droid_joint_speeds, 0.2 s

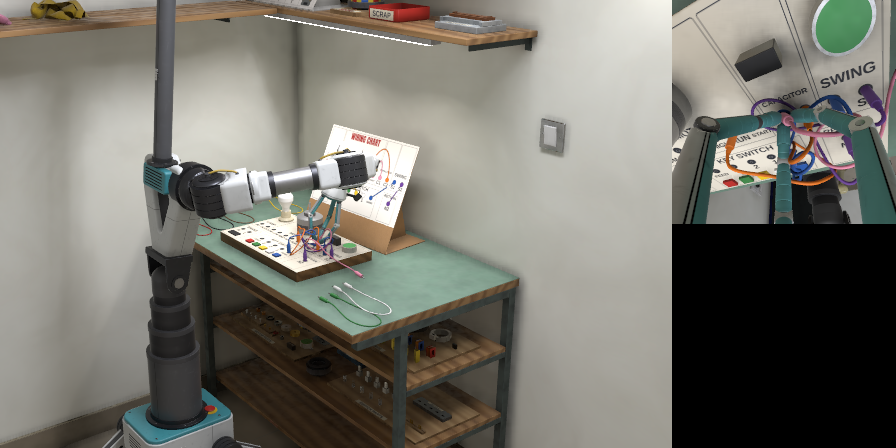R joints 106 31 -111 81 -59 84 8, 516 -61 888, -33 13 -94, -77 -61 18, 8, tips 0 -9 200, 12 8 200, -6 3 199. Torso joints 280. Base. Camera -1109 -2290 1935, 57 75 -34, 79 -61 0

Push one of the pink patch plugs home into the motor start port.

[0.13, -0.17, -0.07, 0.05, -0.13, 0.07, 0.22, 1.00, 0.000, 0.026, -0.011, -0.036, -0.022, -0.019, 0.036, -0.023, -0.020, 0.000, 0.000, 0.000, 0.00]
